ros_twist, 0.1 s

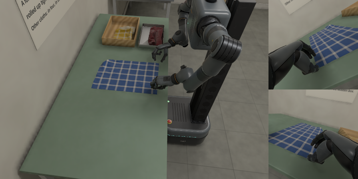R 300 0 55, 20 47 -86, 98 -1 22, 34, tips 17 21 123, 26 72 125, 6 72 124, -13 40 67. L 304 278 59, 22 -18 -96, -97 1 -22, 34, tips 17 -21 123, 26 -72 125, 6 -72 125, -13 -40 67. Base. Camera 391 1151 963, 5 -68 -73, -100 -8 1

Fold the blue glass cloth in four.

right_twist: {linear: {x: 0.004, y: -0.011, z: 0.027}, angular: {x: -0.01, y: 0.05, z: -0.01}}
right_gripper: {position: 0.034}
right_thumb: {thumb_x: 0.000, thumb_y: 0.000, thumb_z: 0.000}
right_index: {index_x: 0.000, index_y: 0.000, index_z: 0.000}
right_middle: {middle_x: 0.000, middle_y: 0.000, middle_z: 0.000}
right_ring: {ring_x: 0.000, ring_y: 0.000, ring_z: 0.000}
left_twist: {linear: {x: 0.010, y: -0.006, z: 0.032}, angular: {x: 0.08, y: 0.06, z: 0.02}}
left_gripper: {position: 0.034}
left_thumb: {thumb_x: 0.000, thumb_y: 0.000, thumb_z: 0.000}
left_index: {index_x: 0.000, index_y: 0.000, index_z: 0.000}
left_middle: {middle_x: 0.000, middle_y: 0.000, middle_z: 0.000}
left_ring: {ring_x: 0.000, ring_y: 0.000, ring_z: 0.000}
cmd_vel: {linear: {x: 0.000, y: 0.000}, angular: {z: 0.00}}
